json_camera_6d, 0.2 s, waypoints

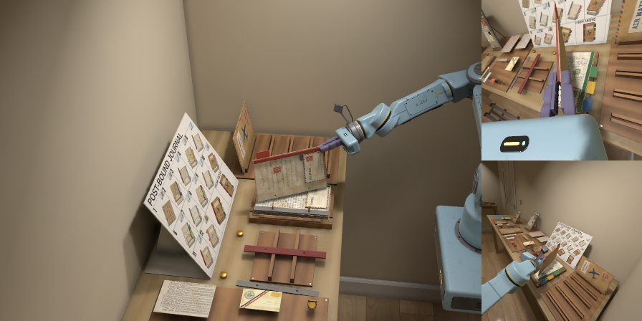R 244 -39 1771, -91 42 -2, -22 -44 87, 5. Base. Camera 1240, -5 -79 -61
{"arm": {"position": [0.244, -0.039, 1.771], "rotation": [-0.354, -0.796, -0.490, -0.220, -0.439, 0.871], "gripper": 0.005}, "base": [0.000, 0.000, 0.000]}

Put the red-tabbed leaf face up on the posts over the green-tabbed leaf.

{"arm": {"position": [0.246, -0.050, 1.771], "rotation": [-0.347, -0.874, -0.339, -0.170, -0.297, 0.940], "gripper": 0.000}, "base": [0.000, 0.000, 0.000]}
